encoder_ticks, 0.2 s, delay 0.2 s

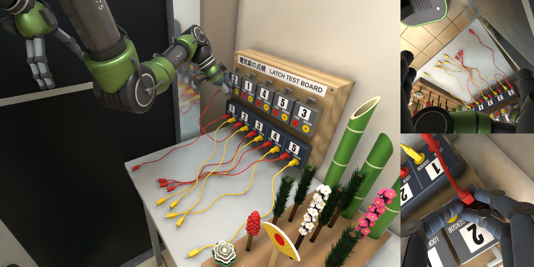R joints 25 12 89 -36 -95 -19, 541 -558 1025, 48 -57 -67, 86 20 46, 5, tips 0 -14 144, 12 17 147, -12 -1 139. L joints -60 -2 140 -25 -94 -144, 309 -91 1183, 8 -21 -97, 96 -26 14, 126, tips 0 75 145, 12 -74 147, -12 -74 147. Torso joints 797. Base. Camera -282 -404 1370, 83 -4 -56, -5 -100 0
2338,2183,3061,1640,972,1827,5,0,-14,144,12,17,147,-12,-1,139,1367,2027,3638,1767,980,409,126,0,75,145,12,-74,147,-12,-74,147,797,0,0,2048

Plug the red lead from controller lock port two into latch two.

2329,2184,3058,1631,966,1839,25,0,-18,145,12,18,147,-12,32,149,1369,2028,3636,1769,981,408,126,0,75,145,12,-74,147,-12,-74,147,797,0,0,2048
